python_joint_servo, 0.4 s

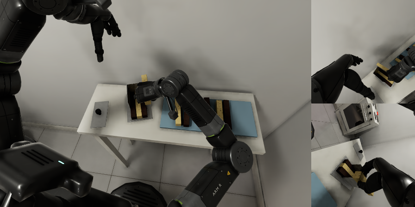R joints 86 33 -53 102 97 -76 -59, 501 -38 156, 48 21 -85, -40 92 0, 20, tips 15 29 124, 25 64 126, 6 64 125, -10 42 56, -22 42 51. L joints 144 12 -78 65 92 -106 54, 475 36 441, 0 0 -100, -100 0 0, 96, tips 15 12 123, 21 -106 124, 4 -106 125, -13 -107 122, -28 -104 102. Torso joints 205. Base. Camera 115 -240 742, 52 22 -83, 28 -96 -8
right.servo_j([1.500, 0.582, -0.918, 1.772, 1.691, -1.334, -1.025])
right.gripper.move(0.020)
right.move_thumb(0.015, 0.029, 0.124)
right.move_index(0.025, 0.064, 0.126)
right.move_middle(0.006, 0.064, 0.125)
right.move_ring(-0.010, 0.042, 0.056)
right.move_little(-0.022, 0.042, 0.051)
left.servo_j([2.509, 0.212, -1.361, 1.127, 1.610, -1.859, 0.937])
left.gripper.move(0.096)
left.move_thumb(0.015, 0.012, 0.123)
left.move_index(0.021, -0.106, 0.124)
left.move_middle(0.004, -0.106, 0.125)
left.move_ring(-0.013, -0.107, 0.122)
left.move_little(-0.028, -0.104, 0.102)
torso.move(0.205)
base.move(0.000, 0.000, 0.000)

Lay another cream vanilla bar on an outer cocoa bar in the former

right.servo_j([1.507, 0.511, -0.946, 1.787, 1.634, -1.299, -0.954])
right.gripper.move(0.005)
right.move_thumb(0.020, 0.060, 0.111)
right.move_index(0.022, 0.047, 0.120)
right.move_middle(0.006, 0.051, 0.119)
right.move_ring(-0.011, 0.042, 0.056)
right.move_little(-0.021, 0.041, 0.051)
left.servo_j([2.509, 0.212, -1.360, 1.128, 1.611, -1.859, 0.938])
